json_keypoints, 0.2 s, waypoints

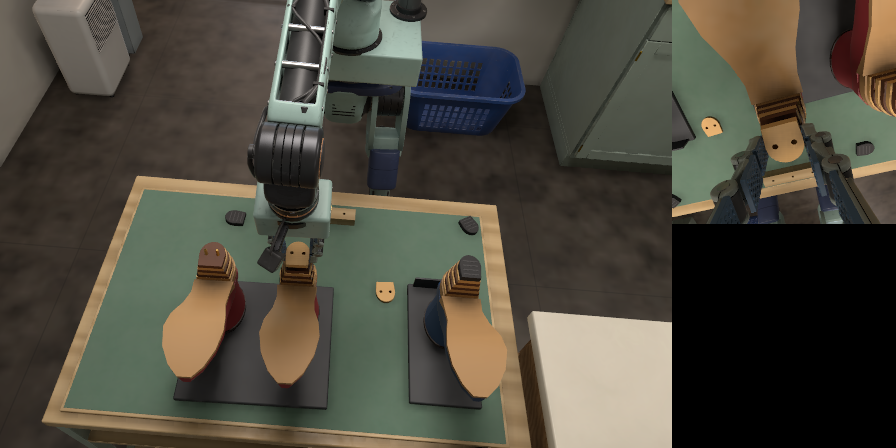R 625 -52 255, -19 -1 -98, 3 -100 0, 37. Base. Camera 1050 5 932, -58 0 -82, -7 100 5
{"arm": {"points": [648.6, -50.7, 372.8, 624.4, -23.2, 255.1, 626.1, -80.0, 255.2]}, "base": [0.0, 0.0, 0.000]}

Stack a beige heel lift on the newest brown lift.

{"arm": {"points": [648.5, -50.7, 366.8, 624.5, -28.7, 249.1, 625.9, -74.5, 249.2]}, "base": [0.0, -0.1, 0.000]}
